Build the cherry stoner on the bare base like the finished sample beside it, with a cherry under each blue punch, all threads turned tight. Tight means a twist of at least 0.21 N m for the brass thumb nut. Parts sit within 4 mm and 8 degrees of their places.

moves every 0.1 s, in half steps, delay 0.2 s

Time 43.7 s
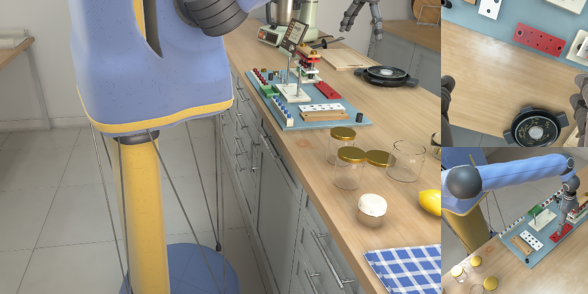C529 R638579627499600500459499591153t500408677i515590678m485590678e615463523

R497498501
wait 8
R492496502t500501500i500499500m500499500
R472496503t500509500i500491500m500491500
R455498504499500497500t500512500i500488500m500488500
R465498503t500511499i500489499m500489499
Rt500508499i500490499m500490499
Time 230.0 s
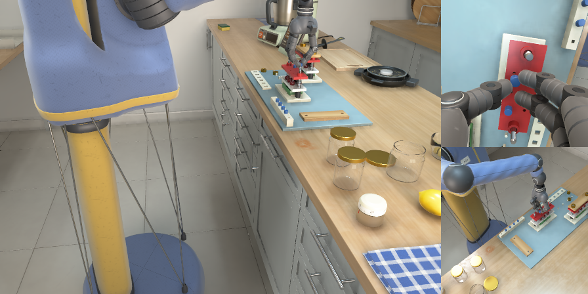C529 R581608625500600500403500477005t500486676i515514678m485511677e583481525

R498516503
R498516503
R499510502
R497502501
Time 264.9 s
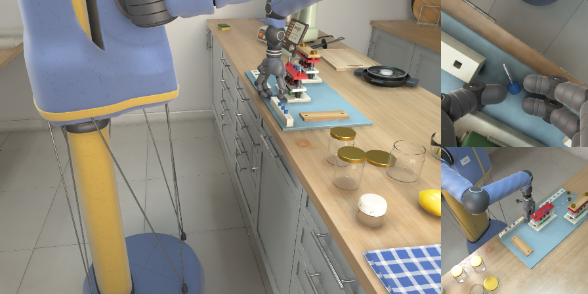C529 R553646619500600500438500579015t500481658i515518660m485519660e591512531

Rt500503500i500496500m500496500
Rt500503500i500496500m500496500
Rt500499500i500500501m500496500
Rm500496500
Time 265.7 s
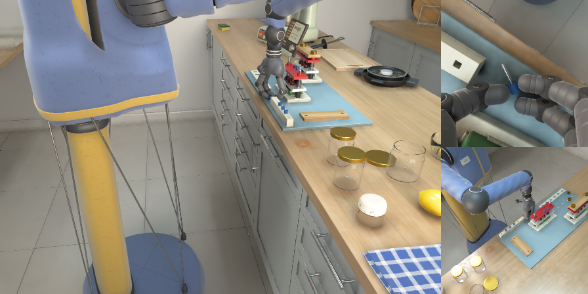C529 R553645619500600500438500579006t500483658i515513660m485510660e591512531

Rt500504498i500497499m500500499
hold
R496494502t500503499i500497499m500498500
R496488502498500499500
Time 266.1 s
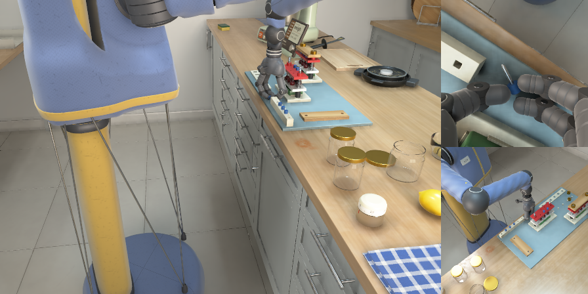C529 R553645619500600500438500579004t500485658i515513660m485509659e591512531

R497484501i500496499
R497480501
R497478501t500503499
R497474501i500495498m500499500
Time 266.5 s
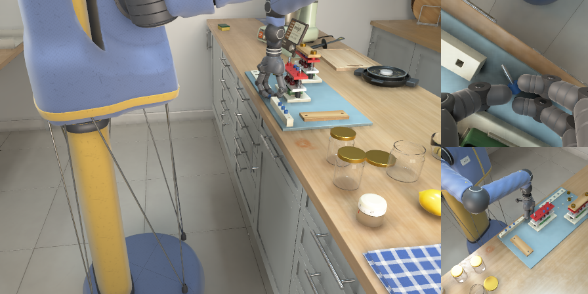C529 R553643619501600500438501579003t500485658i515513660m485508659e591510531

R497474501
R497474501t500503499
R497480501
hold
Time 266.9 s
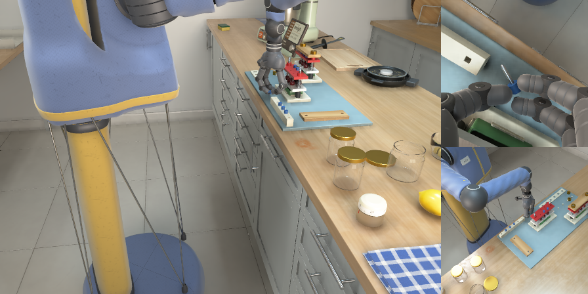C529 R553639619501600500438501579002t500486658i515512660m485507659e590507530

hold
R498498503
hold
hold
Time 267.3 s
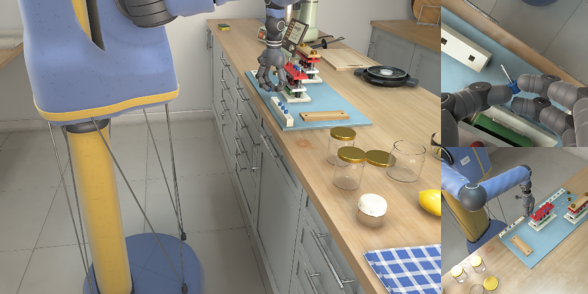C529 R553637619501600500438501579002t500486658i515512660m485507659e590506530

R497476501500498500500
R498450499500492500500e494462484
R498420496500482500500e487442480
R495400497499474502500e484432473
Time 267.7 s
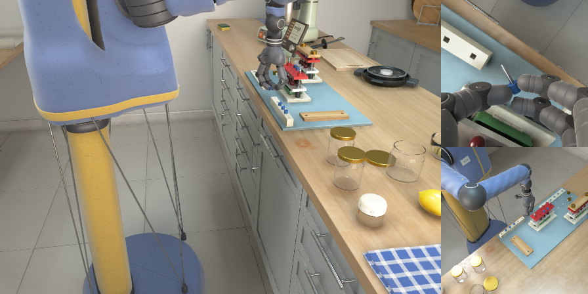C529 R553632619500600500436500577002t500486658i515512660m485507659e589502529

R496388495499468502500e479424470
R498386496498466499500
R498390496498464499500
R498398496497464501500e475434472
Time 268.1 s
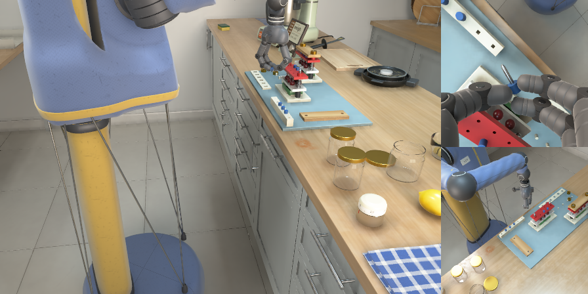C529 R553608618501600500420500560001t500486658i515512660m485507659e585485523

R498424496497470501500e472432481
R498450499499478502500e469436489
R497476501499488502500e482462495
hold
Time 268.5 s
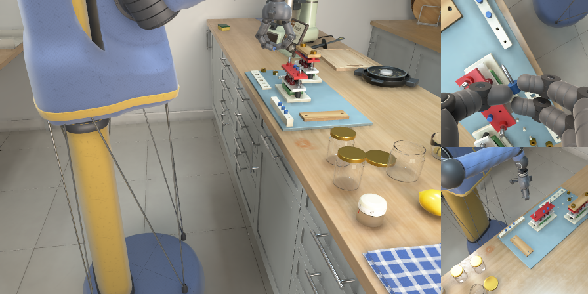C529 R553592617500600500409500541001t500486658i515512660m485507659e578470519

hold
Rt500502500i500494497
R496498499503500499500
R497504498513500502500
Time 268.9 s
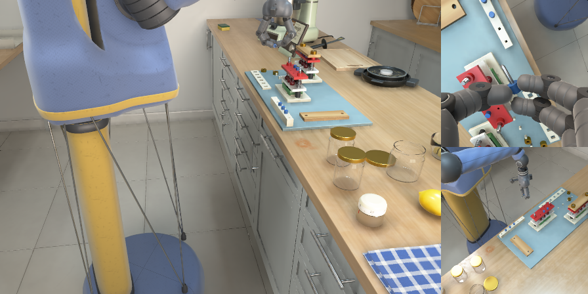C529 R554591617500600500408500539002t500486658i515512660m485507659e577468519

R498512496527500503500
R498516492534500506500
R498518492537500505500
R498530496540502505500
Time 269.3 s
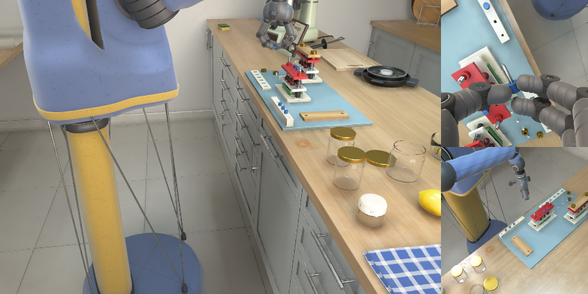C529 R553593617498599513408493539002t500485659i515512660m485507659e580472509

R496540499542500506500e508602371
R497548498542500506500t500504498e501612371
R497552498542500506500e493620376
R498560496539500506500
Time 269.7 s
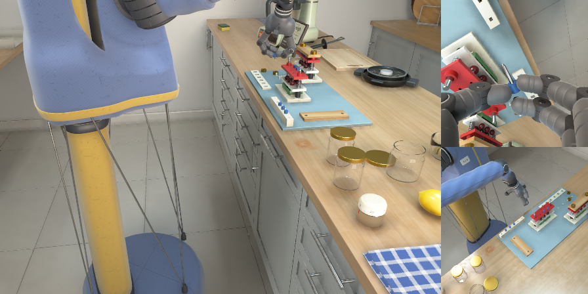C529 R553602617494590544409477534002t500485659i515512660m485507659e583496478

R498564496537500505500
R497568498536500504500
R497568498533500505500
R498562499530500505500
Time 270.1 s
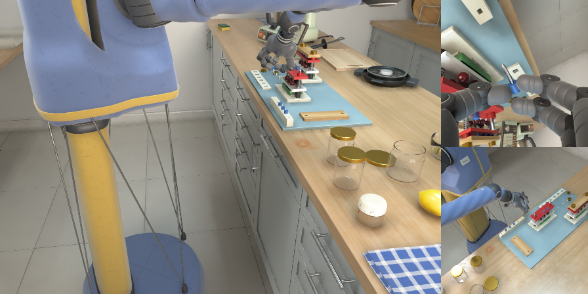C529 R553613616491577564410467527001t500486659i515512660m485507659e581515462

R499552497525500502500e471574445
R499532497516500501500
hold
hold
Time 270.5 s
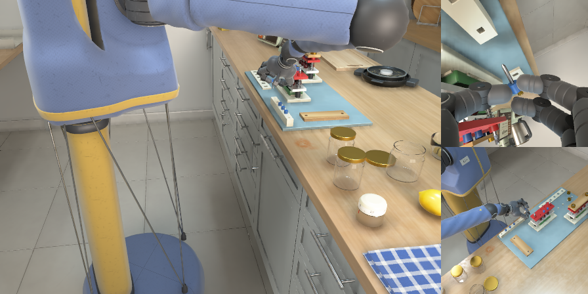C529 R554626616489563577411460520001t500486659i515512660m485507659e576535449

hold
R497508501
R499516502
R499520502502502501500
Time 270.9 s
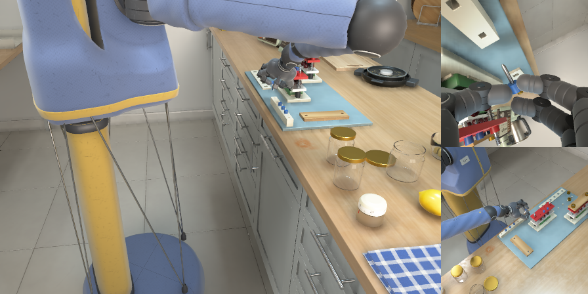C529 R554626616489562578411459520001t500486659i515512660m485507659e575537447

R499520502
R498520499
R499514497
R499506490
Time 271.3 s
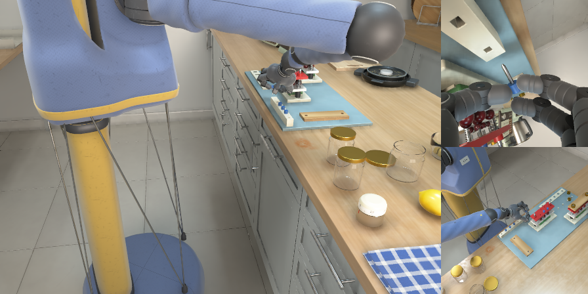C529 R554632616489561578411459520001t500486659i515512660m485507659e575541447

R499500483
R500498478
R500496478e485492471
R500490486
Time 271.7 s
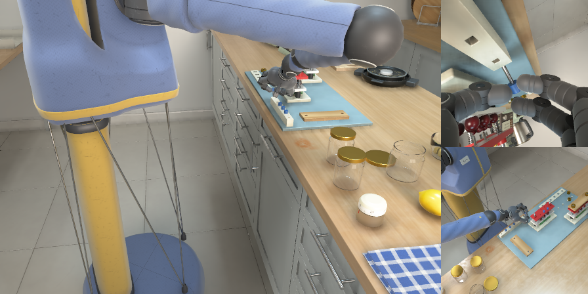C529 R554633612489561578411459520001t500486659i515512660m485507659e573541444

R498486492
R499480497
R497478501
R496476502
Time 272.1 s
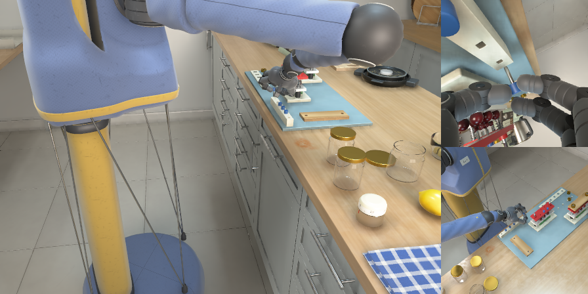C529 R555631610489561578411459520001t500486659i515512660m485507659e571539441

R496478502
R497484501
hold
hold
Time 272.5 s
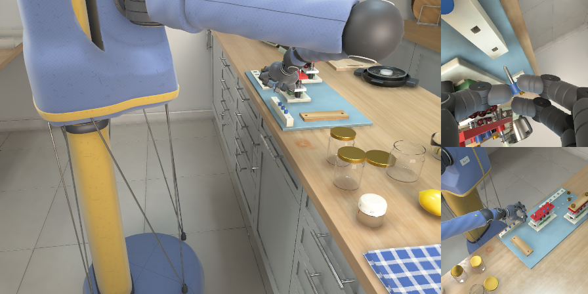C529 R555627610489561578411459520001t500486659i515512660m485507659e571538440

hold
R498500489500498500500
R499504476
R498512477
R498520489e493504488
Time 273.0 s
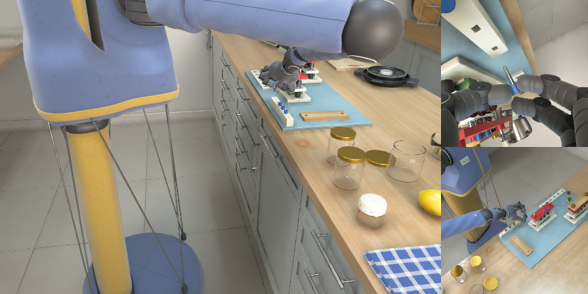C529 R555627608489561578411459519001t500486659i515512660m485507659e569538438

R498514499
hold
R497498501
hold
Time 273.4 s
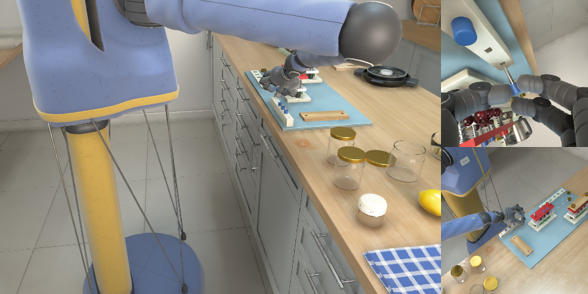C529 R555630606488561578411458519001t500486659i515512660m485507659e569538437

hold
hold
R497504501499500502500
R498512499
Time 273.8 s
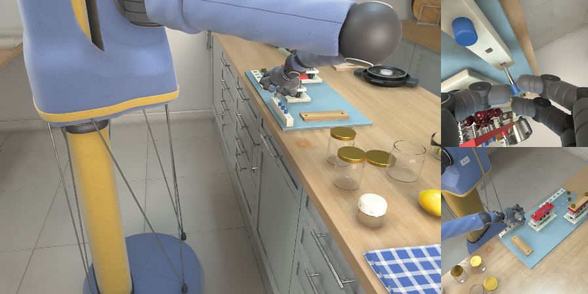C529 R555630605488561578411459519001t500486659i515512660m485507659e569538437

R501512496
R500510493
R499512494
R498514499
